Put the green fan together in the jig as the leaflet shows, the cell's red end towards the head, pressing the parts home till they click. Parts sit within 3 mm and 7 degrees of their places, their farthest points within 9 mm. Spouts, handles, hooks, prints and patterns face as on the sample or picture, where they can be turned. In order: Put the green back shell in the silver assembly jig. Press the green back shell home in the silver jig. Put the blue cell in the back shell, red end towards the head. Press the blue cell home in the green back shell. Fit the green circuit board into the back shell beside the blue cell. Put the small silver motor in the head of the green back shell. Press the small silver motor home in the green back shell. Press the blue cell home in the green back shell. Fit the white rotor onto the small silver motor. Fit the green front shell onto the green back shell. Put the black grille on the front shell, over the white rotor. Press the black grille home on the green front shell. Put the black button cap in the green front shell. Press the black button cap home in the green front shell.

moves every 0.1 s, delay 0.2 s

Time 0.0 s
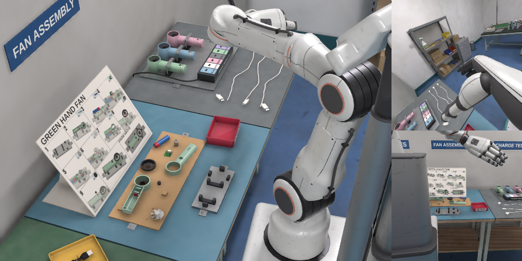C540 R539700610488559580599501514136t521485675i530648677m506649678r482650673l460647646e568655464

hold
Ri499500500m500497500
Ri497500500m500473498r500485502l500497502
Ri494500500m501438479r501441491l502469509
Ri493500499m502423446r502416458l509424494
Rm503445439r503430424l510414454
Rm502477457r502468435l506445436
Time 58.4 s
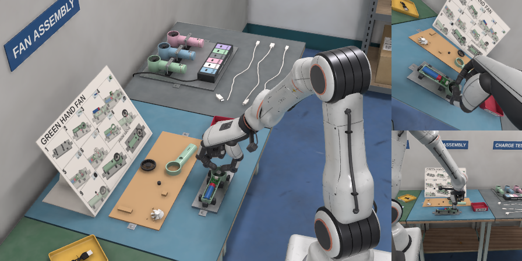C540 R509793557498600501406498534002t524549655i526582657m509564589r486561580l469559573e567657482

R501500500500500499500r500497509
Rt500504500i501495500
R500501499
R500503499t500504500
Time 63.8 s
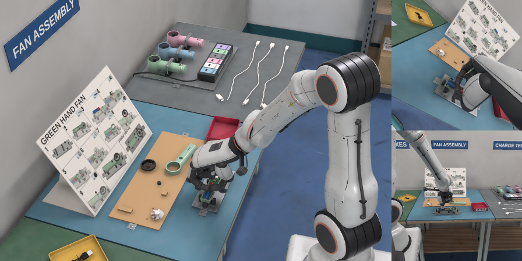C540 R501795536499600501406499534000t522556651i529573653m509564590r486560580l469559573e567654471

R500514499t504519493i502486493m500500498r499501498l500501498
R501514499i503486495m500501496r500501497
R501514499500499498500t505519494r500501497l500501498
Rt502497505i499503506m500499513r500497512l501497510
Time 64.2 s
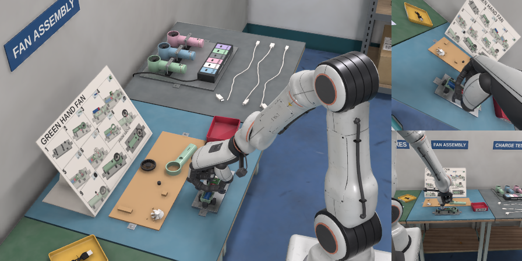C540 R501796537498600501406498534000t522557650i527572652m509563594r486560583l469558575e567655472

Rt502498504l501497511
Rt502498504i499503505
R502515499i499503505
R502516498
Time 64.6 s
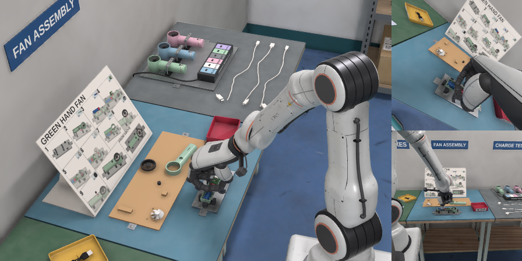C540 R501796537499600500406499534000t522556650i528572652m509562602r486557591l470555582e567655472

R502518498i499502505
R502519498t503500502i499501503m500500499r500500499l501500499
R502520498t503507499i500495499m500500495r500500496l501500496
Rt504514496i501490496
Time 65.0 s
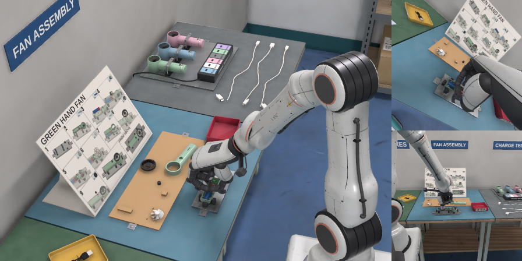C540 R501797537499600501406499534000t522556650i528571651m509562605r486557594l470555585e566655472

Rm500500495r500500496l501501496
Rm500500496r500500496l501501496
Ri499491498m500500496r500500496
Ri498491499m500500496r500501496l500501497
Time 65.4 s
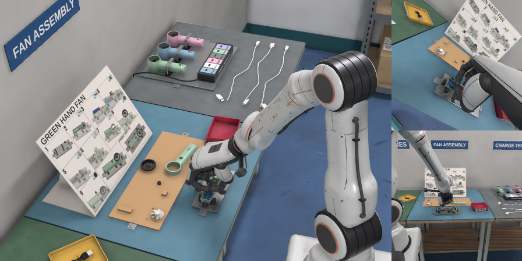C540 R501797537499600501406499534000t523556648i531570649m509562600r486557590l470556581e566655473

Rm500500496r500501496l500501497
Ri501490498m500500496r500501496l500501497
Rm500500496r500501496l500501497
Rm500501496
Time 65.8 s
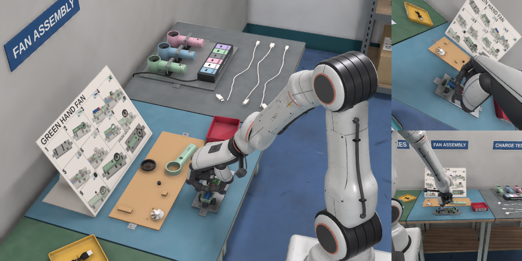C540 R501797537498600501406498534000t523556648i530570649m509562595r486558585l470557576e566655473

Rr499502498l500501498
Rm500501498r499502498l500501499
Rl500501499
Rr500502499
